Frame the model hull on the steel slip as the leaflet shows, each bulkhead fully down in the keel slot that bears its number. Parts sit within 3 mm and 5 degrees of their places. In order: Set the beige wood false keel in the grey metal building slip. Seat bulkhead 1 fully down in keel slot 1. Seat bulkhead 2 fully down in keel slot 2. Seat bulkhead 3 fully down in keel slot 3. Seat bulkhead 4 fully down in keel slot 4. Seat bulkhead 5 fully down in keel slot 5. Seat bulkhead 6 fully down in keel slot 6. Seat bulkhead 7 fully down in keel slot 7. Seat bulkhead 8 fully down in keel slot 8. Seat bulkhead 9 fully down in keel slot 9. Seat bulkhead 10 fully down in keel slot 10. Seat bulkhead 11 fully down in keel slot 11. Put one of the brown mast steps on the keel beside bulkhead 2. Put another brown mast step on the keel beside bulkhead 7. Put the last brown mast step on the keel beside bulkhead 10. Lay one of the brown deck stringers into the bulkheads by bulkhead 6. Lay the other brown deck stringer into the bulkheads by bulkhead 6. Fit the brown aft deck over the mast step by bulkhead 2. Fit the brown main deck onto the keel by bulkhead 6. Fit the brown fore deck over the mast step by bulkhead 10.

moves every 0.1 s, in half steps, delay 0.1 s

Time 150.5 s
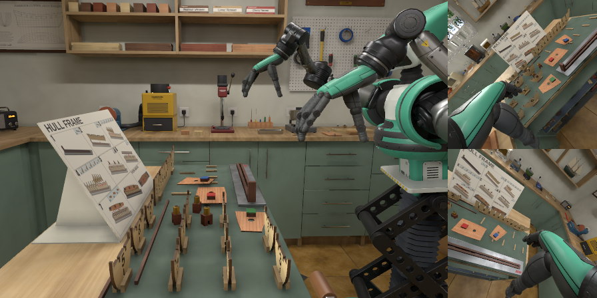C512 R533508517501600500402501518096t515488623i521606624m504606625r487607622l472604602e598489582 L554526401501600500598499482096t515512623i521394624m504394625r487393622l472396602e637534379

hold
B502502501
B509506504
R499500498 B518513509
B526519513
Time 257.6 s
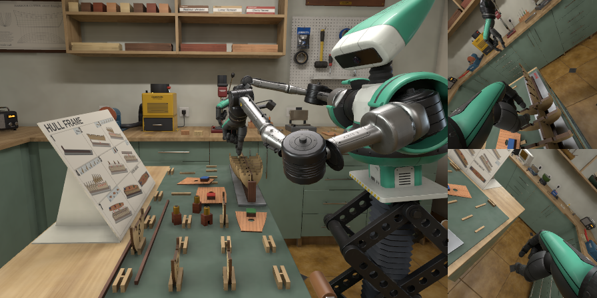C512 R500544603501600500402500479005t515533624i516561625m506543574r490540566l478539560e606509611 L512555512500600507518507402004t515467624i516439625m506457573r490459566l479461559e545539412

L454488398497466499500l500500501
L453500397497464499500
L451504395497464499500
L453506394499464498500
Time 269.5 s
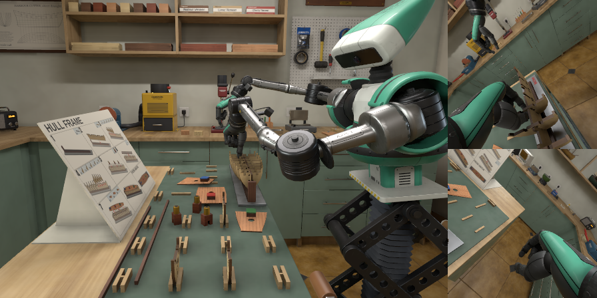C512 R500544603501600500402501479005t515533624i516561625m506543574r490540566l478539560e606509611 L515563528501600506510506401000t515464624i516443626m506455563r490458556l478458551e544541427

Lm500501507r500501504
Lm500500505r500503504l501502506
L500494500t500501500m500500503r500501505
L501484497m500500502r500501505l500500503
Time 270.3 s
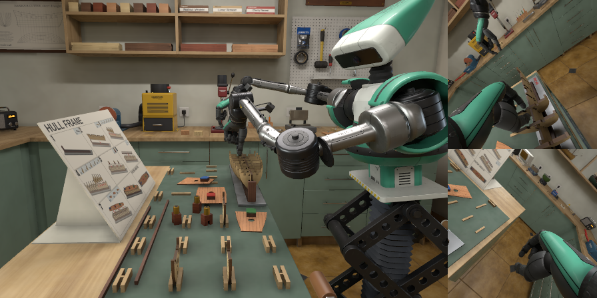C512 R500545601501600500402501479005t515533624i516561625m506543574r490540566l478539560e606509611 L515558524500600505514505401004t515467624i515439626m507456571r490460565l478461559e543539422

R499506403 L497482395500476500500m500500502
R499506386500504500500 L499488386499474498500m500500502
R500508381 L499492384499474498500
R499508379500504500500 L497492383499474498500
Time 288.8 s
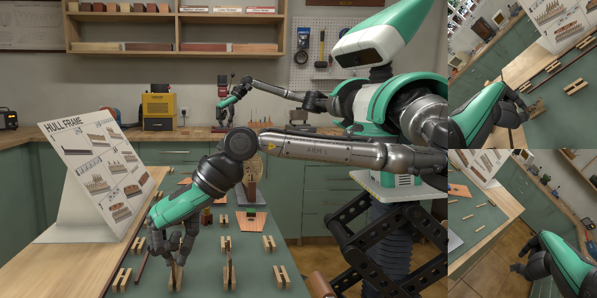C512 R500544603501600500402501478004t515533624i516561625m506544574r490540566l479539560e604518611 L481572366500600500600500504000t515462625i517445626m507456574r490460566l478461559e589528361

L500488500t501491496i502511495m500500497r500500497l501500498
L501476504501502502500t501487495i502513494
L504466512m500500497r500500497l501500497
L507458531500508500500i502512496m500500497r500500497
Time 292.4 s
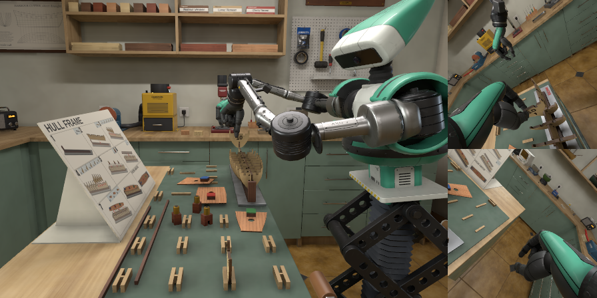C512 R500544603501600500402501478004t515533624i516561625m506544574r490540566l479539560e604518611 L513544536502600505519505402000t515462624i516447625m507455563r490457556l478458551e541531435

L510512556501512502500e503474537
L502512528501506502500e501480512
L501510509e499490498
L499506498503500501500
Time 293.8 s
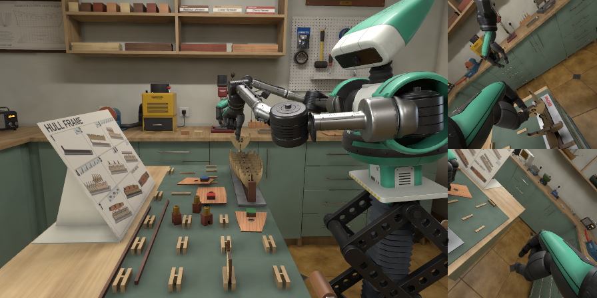C512 R500544603501600500402501478004t515533624i516561625m506544574r490540566l479539560e604518611 L514550546501600506512506401000t515462624i516447625m507455563r490457556l478458551e541525443

L499524498
L500518500
L502514499
L502514499
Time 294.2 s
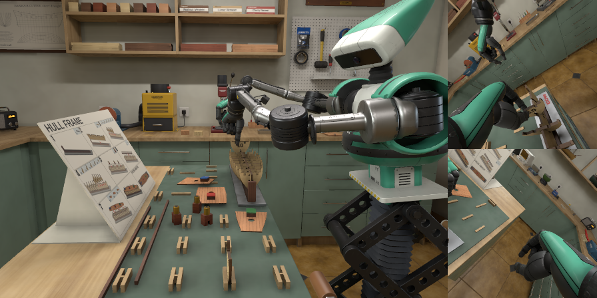C512 R500544603501600500402501478004t515533624i516561625m506544574r490540566l479539560e604518611 L514555546502600506513505401000t515462624i516447625m507455563r490457556l478458551e541527442

L500520500
L500524500
L500528500
L502530499
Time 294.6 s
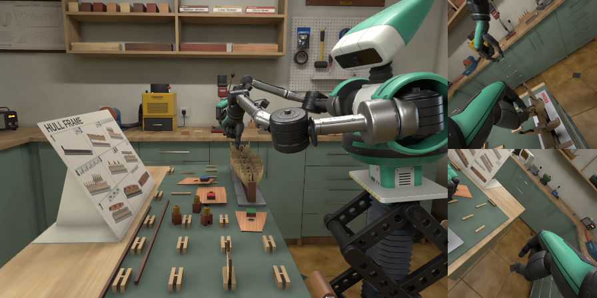C512 R500544603501600500402501478004t515533624i516561625m506544574r490540566l479539560e604518611 L514559546502600506513505401000t515462624i516447625m507455563r490457556l478458551e542530442

L500520500
L502514499
hold
hold
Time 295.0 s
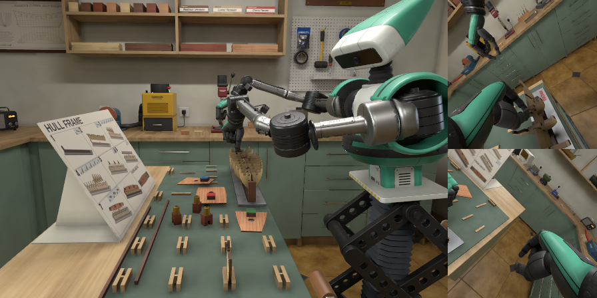C512 R500544603501600500402501478004t515533624i516561625m506544574r490540566l479539560e604518611 L514563546502600506513505401000t515462624i516447625m507455563r490457556l478458551e542531441

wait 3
Lt502494498i501506498
Lt499500500i500501500
Lt500501500i500499500
Lt500502500i500499500
L500500500t501502500i500498500
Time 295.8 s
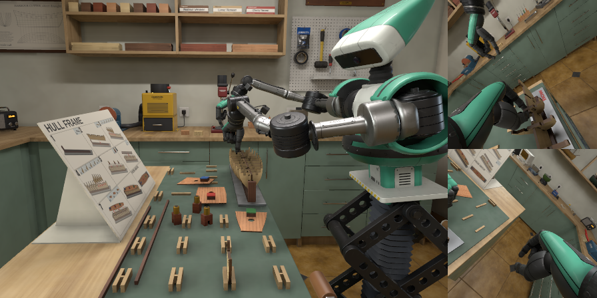C512 R500544603501600500402501478004t515533624i516561625m506544574r490540566l479539560e604518611 L514563546502600506513505401000t515463624i516445626m507455563r490457556l478458551e542531441

Lt501503500i500497500
Lt500503500i499496500
Li499496500m500500502r500501502l500501501
Lm500499504r500502506l501502505
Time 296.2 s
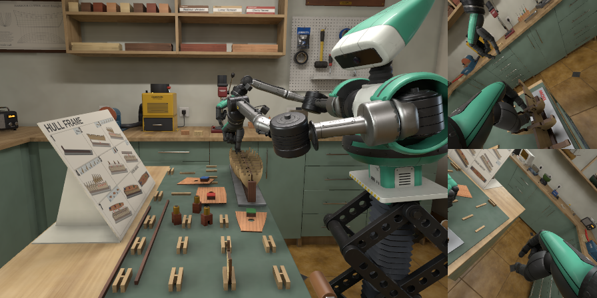C512 R500544603501600500402501478004t515533624i516561625m506544574r490540566l479539560e604518611 L514563546502600506513505401003t515467624i516442626m507455563r490457556l478458551e542531441

Li500498500m500501504r500501504l500501503
L500494500m499502507r500503504l501502504
L501484497r500502504l501502503
L501472487500496500500m500500505
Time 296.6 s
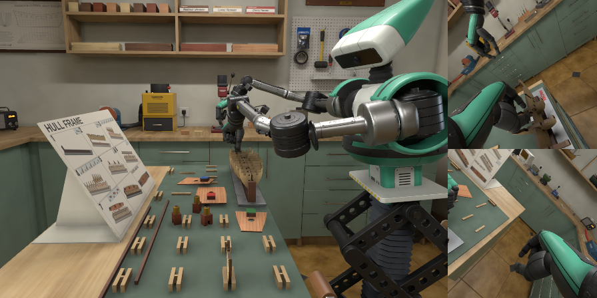C512 R500544603501600500402501478004t515533624i516561625m506544574r490540566l479539560e604518611 L514562546502600506513506401004t515467624i516439626m506457571r490461563l479461557e542531441

L500464468500492500500r500500502l500500502
L497464439500486500500m500500502r500500502
L494472411500480500500r500499502e494492411
L492482391498476501500l500499501
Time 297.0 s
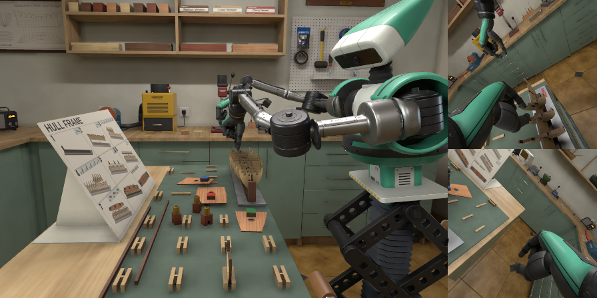C512 R500544603501600500402501478004t515533624i516561625m506544574r490540566l479539560e604518611 L514555536501600506522506403004t515467624i516439626m506457574r490460565l478461559e541529431

L494488382497474499500
L494492380499472498500
L493492378499470498500
L493494378497472499500
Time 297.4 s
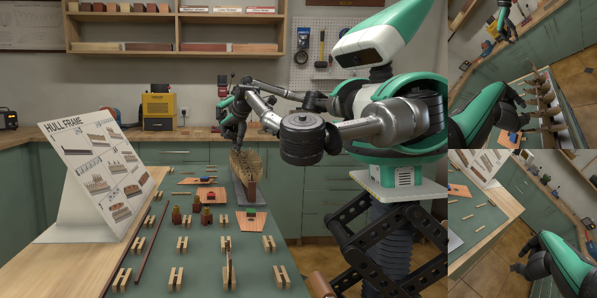C512 R500544603501600500402501478004t515533624i516561625m506544574r490540566l479539560e604518611 L513554515500600506538506408004t515467624i516439626m506457574r490460566l478461560e542530414

L493496378496472498500e538492401
L493498378498472497500e546490402
L493500378499472498500
L493500378497472499500
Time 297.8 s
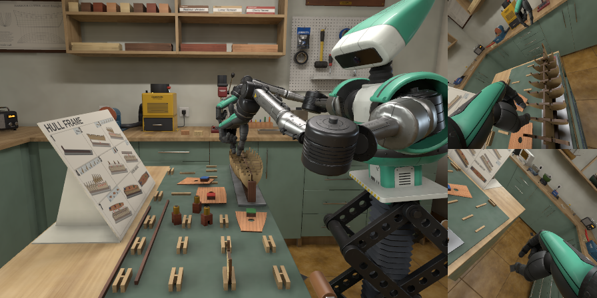C512 R500544603501600500402501478004t515533624i516561625m506544574r490540566l479539560e604518611 L511553491499600505555504417004t515467624i516439626m506457574r490460566l478461560e550529394

L493500378497472499500
L493502378498470497500
L493506378498470497500
L490508378499472498500
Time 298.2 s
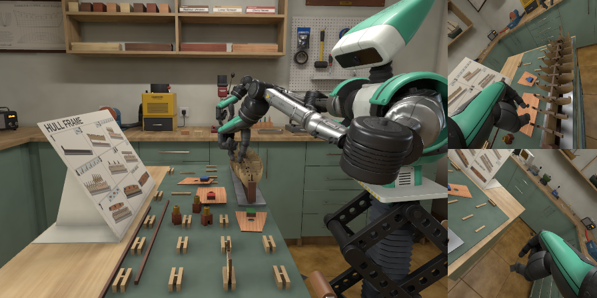C512 R500544603501600500402501478004t515533624i516561625m506544574r490540566l479539560e604518611 L510553467499600504571503429004t515467624i516439626m506457574r490460566l478461560e563528377

L492510379497472499500
L493510378497472499500
L494510380499472498500
L492510379499472498500
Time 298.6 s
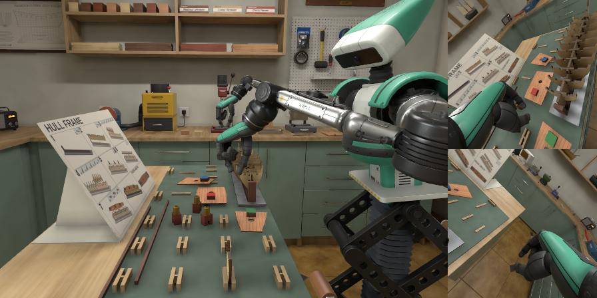C512 R500544603501600500402501478004t515533624i516561625m506544574r490540566l479539560e604518611 L508555443499600502583503444004t515467624i516439626m506457574r490460566l478461560e580524365

L493512381499472498500
L492512379497472499500
L493512378499472498500
L493512378499472498500
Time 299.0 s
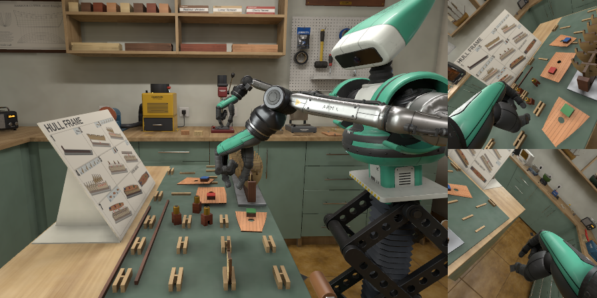C512 R500544603501600500402501478004t515533624i516561625m506544574r490540566l479539560e604518611 L506558416499600502593501464004t515467624i516439626m506457574r490460566l478461560e599517358

L493512378499470498500
L493512381497470499500
L493512381497472499500e537486497
L493512381499472498500e528496498
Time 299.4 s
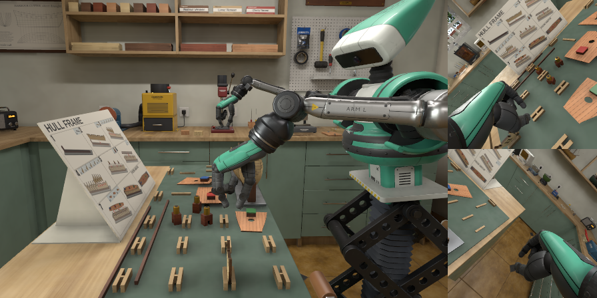C512 R500544603501600500402501478004t515533624i516561625m506544574r490540566l479539560e604518611 L505561392500600501599500483004t515467624i516439626m506457574r490460566l478461560e608512357

L493512381500472500500
L494514392500474500500
L497520412499480498500
L496520442499486498500
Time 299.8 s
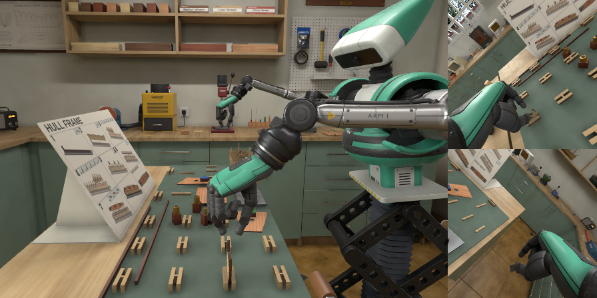C512 R500544603501600500402501478004t515533624i516561625m506544574r490540566l479539560e604518611 L504564371500600501600500500004t515467624i516439626m506457574r490460566l478461560e611512357

L497518468497492499500
L499512488498496501500
hold
hold
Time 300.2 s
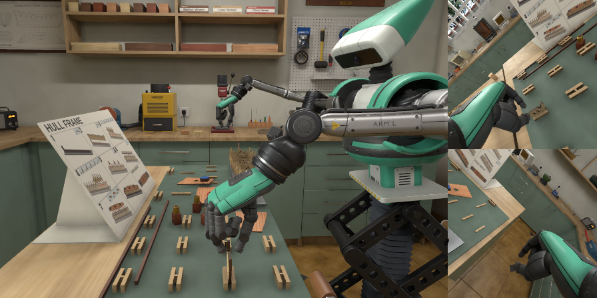C512 R500544603501600500402501478004t515533624i516561625m506544574r490540566l479539560e604518611 L503567367501600501600499504004t515467624i516439626m506457574r490460566l478461560e611512357

L500498500
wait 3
L500504500
L500512500
L500522500499500498500
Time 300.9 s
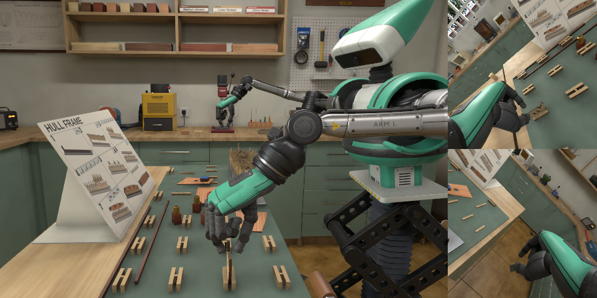C512 R500544603501600500402501478004t515533624i516561625m506544574r490540566l479539560e604518611 L503567367500600501600500504004t515467624i516439626m506457574r490460566l478461560e611512357

L500528500
L500526500
L500520500
L500510500
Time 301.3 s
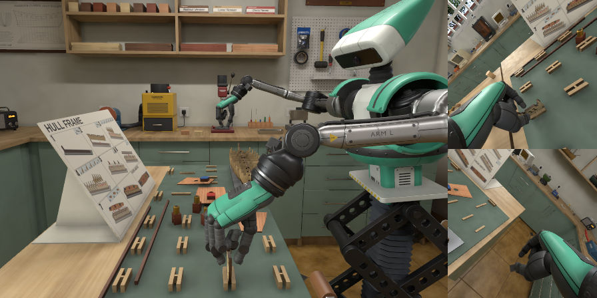C512 R500544603501600500402501478004t515533624i516561625m506544574r490540566l479539560e604518611 L503572367501600500600499504004t515467624i516439626m506457574r490460566l478461560e610512357

hold
hold
hold
Lt500496500i501506500
hold
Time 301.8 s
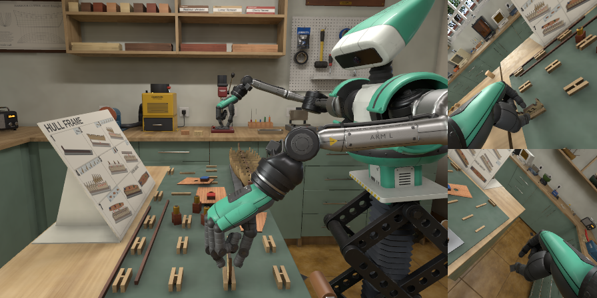C512 R500544603501600500402501478004t515533624i516561625m506544574r490540566l479539560e604518611 L503573367501600500600499504004t515467624i516440626m506457574r490460566l478461560e610512357

Lt500496500i501506500
Lt500496500i500506499
Lt500496500
Lt500497499
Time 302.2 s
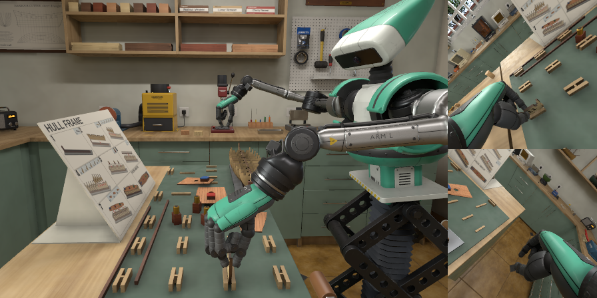C512 R500544603501600500402501478004t515533624i516561625m506544574r490540566l479539560e604518611 L503573367501600500600499504000t515463625i516446626m506457574r490460566l478461560e610512357

Lt501492497i502509497m500500498r500500498l501500498
Lt501488495i502513495m500500497r500500497
L500496500m500500497r500500497l501500497
L500492500t501487496i502514495m500500497r500500497
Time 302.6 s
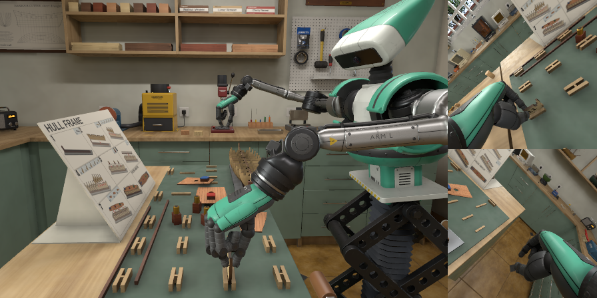C512 R500544603501600500402501478004t515533624i516561625m506544574r490540566l479539560e604518611 L503573367501600500600499504000t515462624i516447626m506457571r490460564l479461557e610512357

L501482502m500500497r500500497l501500498
L503468508500502500500m500500497r500500497l500500498
L503458525500506500500
L504456548500512500500m500500497r500500497l500500498
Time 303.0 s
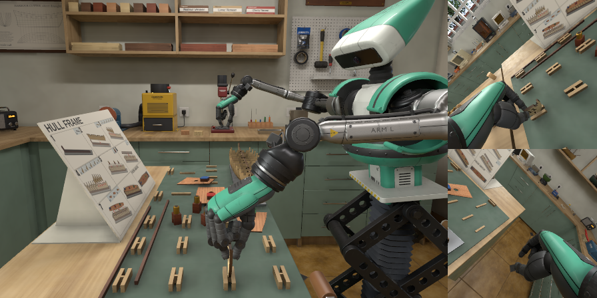C512 R500544603501600500402501478004t515533624i516561625m506544574r490540566l479539560e604518611 L503568367501600500600499503000t515462624i516447626m506457568r490460561l479461555e611512357

L505460574501516502500
L506466596501522502500m500500497r500499497l500499498
L506472610500526500500
L506474618500528500500m500499498l500499499
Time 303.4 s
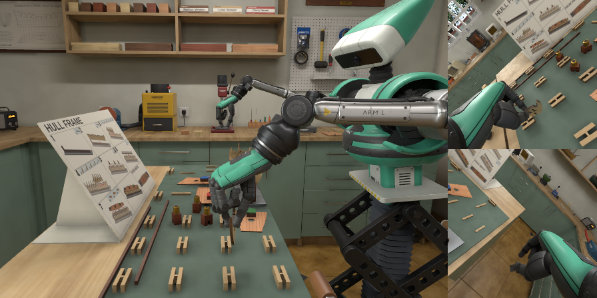C512 R500544603501600500402501478004t515533624i516561625m506544574r490540566l479539560e604518611 L504561383500600500600500491000t515462624i516447626m506457565r490459557l479460552e611512357

L507476619503526501500r499499499l500499499
L507476619503526501500
L508476616503526501500
L508474616501528502500m500499499r500498499
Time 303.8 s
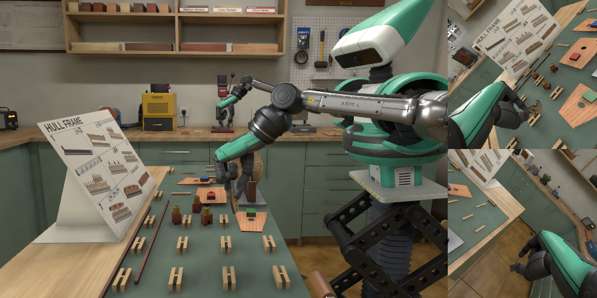C512 R500544603501600500402501478004t515533624i516561625m506544574r490540566l479539560e604518611 L506556407499600500596501473000t515462624i516447626m506456563r490458556l478459551e604514357

L506474618501528502500
L506474618500528500500e426522520
L506474618502526499500
L506474618503526501500
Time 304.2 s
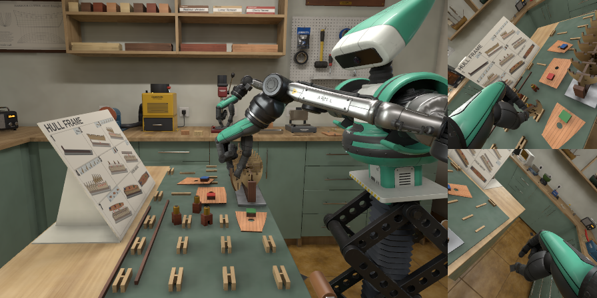C512 R500544603501600500402501478004t515533624i516561625m506544574r490540566l479539560e604518611 L507550432499600501588501453000t515462624i516447626m506455563r490457556l478459551e587520361

L508476616503526501500
L508476616501526502500
L508480616501528502500
L507484619501528502500
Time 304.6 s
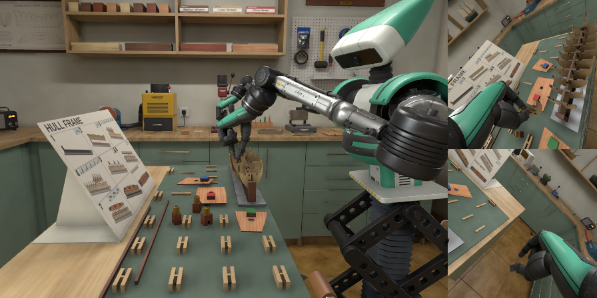C512 R500544603501600500402501478004t515533624i516561625m506544574r490540566l479539560e604518611 L509546456499600502578502438000t515462624i516447626m506455563r490457556l478459551e570524370

L506490618503526501500
L507494619503526501500e429504573
L509498618501528502500e434500577
L507500619501528502500e439500581
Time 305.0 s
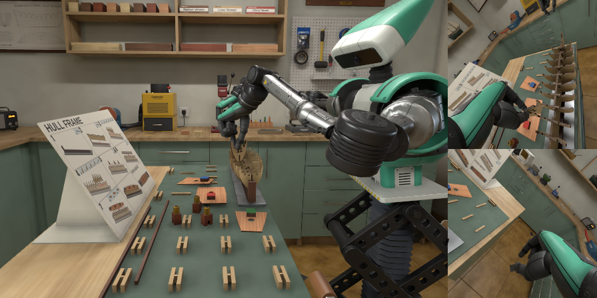C512 R500544603501600500402501478004t515533624i516561625m506544574r490540566l479539560e604518611 L510544479499600503565503424000t515462624i516447626m506455563r490457556l478459551e556525385

L507502619503528501500
L506500618503526501500
L507502619501526502500
L507502619501526502500
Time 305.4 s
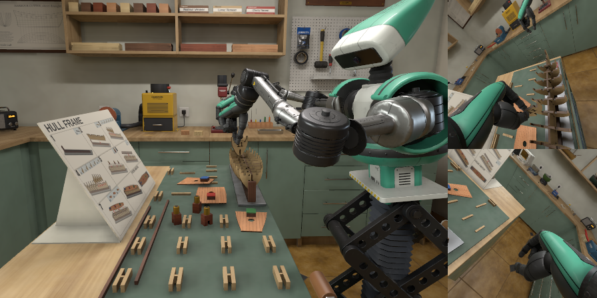C512 R500544603501600500402501478004t515533624i516561625m506544574r490540566l479539560e604518611 L511545500500600504552503415000t515462624i516447626m506455563r490457556l478459551e547526398

L507500619503528501500
L506500618504528502500e479492600
L506500618504526502500e486488602
L506500618504526502500e494488607
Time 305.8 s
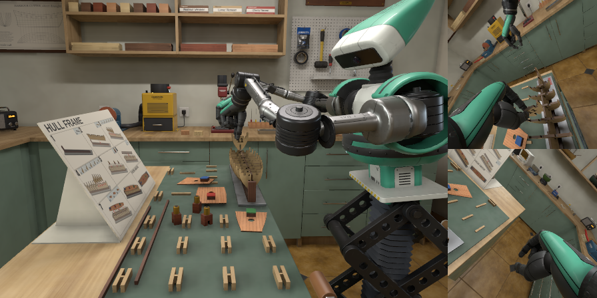C512 R500544603501600500402501478004t515533624i516561625m506544574r490540566l479539560e604518611 L513545527500600505532504406000t515462624i516447626m506455563r490457556l478459551e540524424

L505500616503526501500e502490611
L504502611503526501500e510486610
L504508597503522501500e513478593
L502510574504516502500e514472566
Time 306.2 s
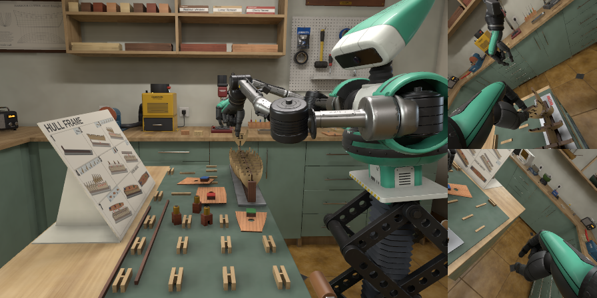C512 R500544603501600500402501478004t515533624i516561625m506544574r490540566l479539560e604518611 L514545547502600505517505402000t515462624i516447626m506455563r490457556l478459551e541522441

L499512544504510502500e509478538
L498508518e504488512
L497508502e498496501
hold
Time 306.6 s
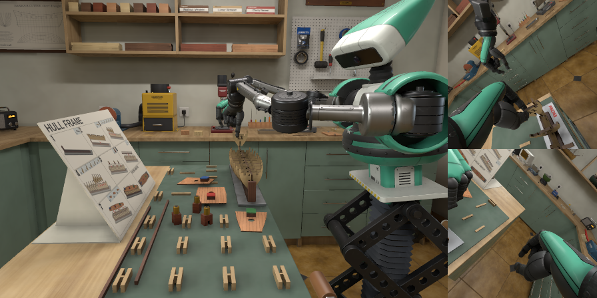C512 R500544603501600500402501478004t515533624i516561625m506544574r490540566l479539560e604518611 L514548555502600506510506401000t515462624i516447626m506455563r490457556l478459551e543518451

hold
L500500500
hold
hold
hold
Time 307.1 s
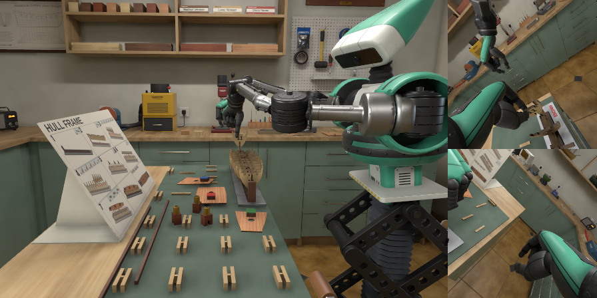C512 R500544603501600500402501478004t515533624i516561625m506544574r490540566l479539560e604518611 L514548555501600507511506401000t515462624i516447626m506455563r490457556l478459551e543518451

hold
hold
L501498497
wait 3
L500502500498498501500
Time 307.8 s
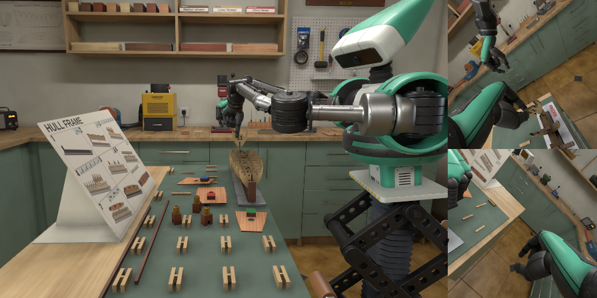C512 R500544603501600500402501478004t515533624i516561625m506544574r490540566l479539560e604518611 L514548555501600507511507401000t515462624i516447626m506455563r490457556l478459551e543518450

L499506503e500490500
L499510503500496500500e499488498
L498514501e499490496
L500518500500498500500t503487495i502513495e499496496
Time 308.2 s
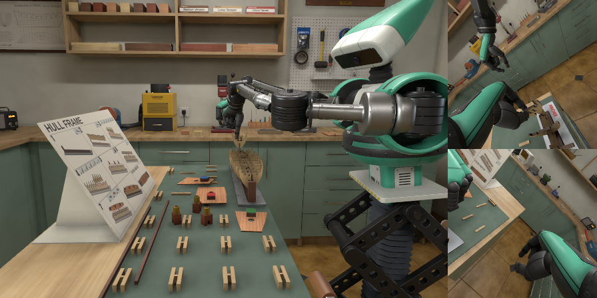C512 R500544603501600500402501478004t515533624i516561625m506544574r490540566l479539560e604518611 L514550555501600506513506401000t515462624i516447626m506455563r490457556l478459551e542516450

L502522499e498498497
L502520499e498498497
L499516498e499496496
L500512500e501494497
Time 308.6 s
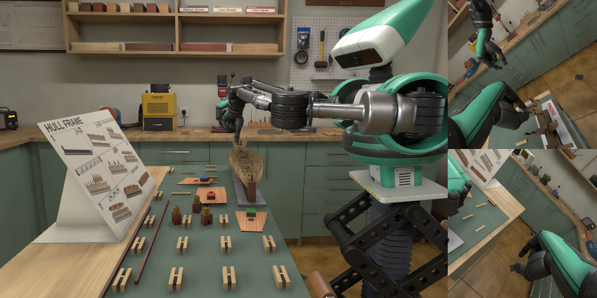C512 R500544603501600500402501478004t515533624i516561625m506544574r490540566l479539560e604518611 L514554555501600506513506401000t515462624i516447626m506455563r490457556l478459551e542516449

L500512500e501494497
L500512500e499494498
L500516500e499496498
L500518500
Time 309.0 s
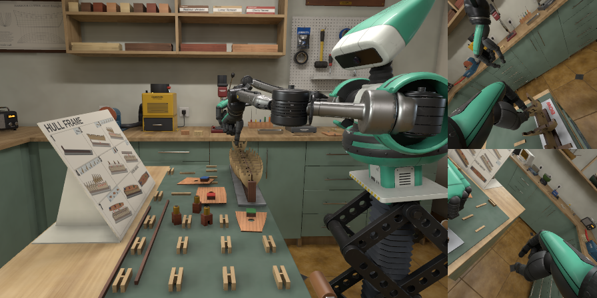C512 R500544603501600500402501478004t515533624i516561625m506544574r490540566l479539560e604519611 L514557555501600506513506401000t515462624i516447626m506455563r490457556l478459551e542514449

L500520500
L502522499
L502526499
L503524501
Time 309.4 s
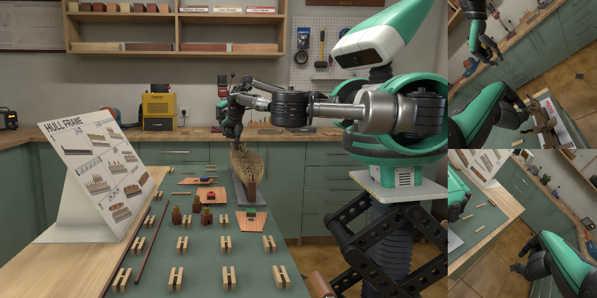C512 R500544603501600500402501478004t515533624i516561625m506544574r490540566l479539560e604518611 L514561555501600506513506401000t515462624i516447626m506455563r490457556l478459551e542516449

L501514502
L502510499
hold
hold
